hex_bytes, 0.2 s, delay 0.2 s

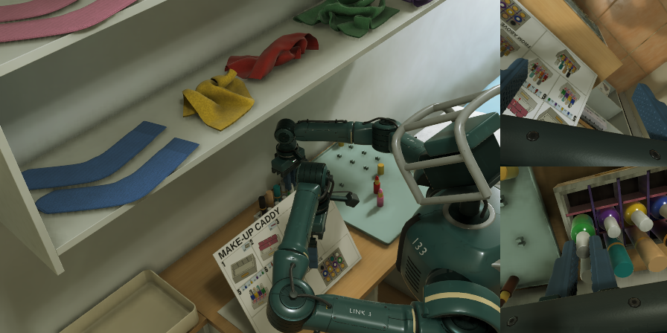R -12 1245 1510, 0 100 0, -69 0 -72, 14. L 40 1032 1019, 0 100 0, -23 0 -97, 110. Base. Camera 1362, -7 61 79, 99 12 0

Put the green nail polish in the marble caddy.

80080288A7F27FE800FFF800800800800800800000800800800
